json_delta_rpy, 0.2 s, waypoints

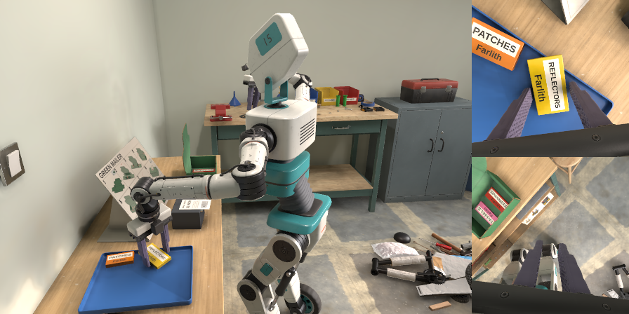R 337 -291 315, 10 11 -99, -34 -93 -14, 28. L 215 599 26, 10 -13 -99, -19 -98 11, 67. Base. Camera -471 1220 698, 48 -80 -36, -86 -51 -3

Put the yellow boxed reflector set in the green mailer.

{"right": {"position": {"x": 0.1, "y": 0.0, "z": 0.0}, "rotation": {"roll": 0.1, "pitch": 0.0, "yaw": 0.0}}, "left": {"grip": 0.21}, "base": {"forward": 0.1, "left": 0.0, "turn_left": 0.0}}
